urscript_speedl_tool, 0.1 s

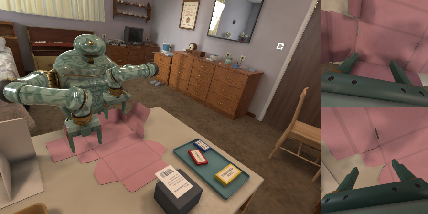R -239 481 541, 5 100 5, 82 -7 56, 91. L -179 455 764, -1 100 1, -73 0 -68, 86. Base. Camera 550, 6 45 89, 99 -13 0

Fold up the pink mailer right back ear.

speedl(in_tool([0.000, 0.000, 0.000, 0.00, 0.00, 0.00]), a=5) # right
rq_move(44) # right
speedl(in_tool([-0.013, 0.003, 0.111, 0.00, 0.00, 0.00]), a=5) # left
rq_move(55) # left
set_base([0.000, 0.000, 0.00])
